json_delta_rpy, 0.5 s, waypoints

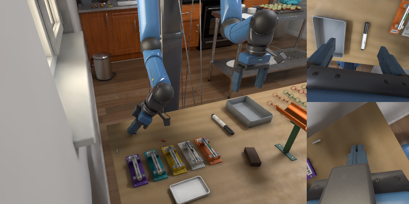R 417 -434 869, -24 -54 -81, -91 41 0, 3. L 564 -16 1053, 5 -6 -100, -7 -100 5, 94. Camera 1049 -581 1442, -77 30 -56, 38 92 -3

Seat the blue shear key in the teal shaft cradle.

{"right": {"position": {"x": 44.0, "y": 4.4, "z": 31.2}, "rotation": {"roll": -1.4, "pitch": -2.0, "yaw": 28.2}, "grip": 0.00}, "left": {"position": {"x": -0.1, "y": 0.1, "z": 0.0}}}
